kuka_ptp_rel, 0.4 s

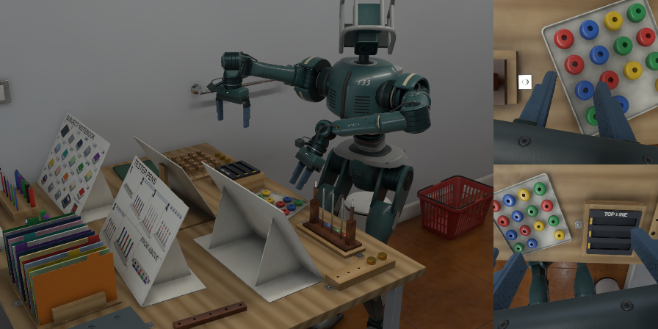R joints 106 31 -87 70 -80 106 -139, 544 -202 306, -1 0 -100, 0 -100 0, 110. L joints 98 30 -109 111 62 -57 -116, 491 39 117, 45 -24 -86, -47 -88 0, 40. Torso joints 395. Base. Camera 2068 1184 994, -70 -61 -38, -65 76 -1

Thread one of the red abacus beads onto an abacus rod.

L: PTP_REL {A1 -8.50, A2 0.57, A3 -1.16, A4 -4.81, A5 -17.78, A6 13.29, A7 -0.68}
